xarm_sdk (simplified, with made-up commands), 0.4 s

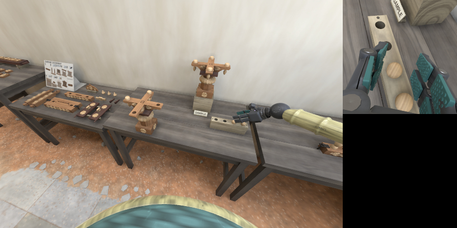R 828 -339 128, 43 58 -69, 80 -60 0, 50. Base. Head 9 43. Camera 133 12 735, 73 12 -68, 16 -99 0
arm.set_servo_cartesian([827.5, -339.0, 128.0, -180.0, -46.3, 53.1])
arm.set_gripper_position(377)
base.move(0.0, 0.0, 0.0)
head.move(9.3, 42.6)

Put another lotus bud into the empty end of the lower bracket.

arm.set_servo_cartesian([826.5, -337.9, 128.5, -180.0, -46.3, 53.1])
head.move(9.1, 42.6)
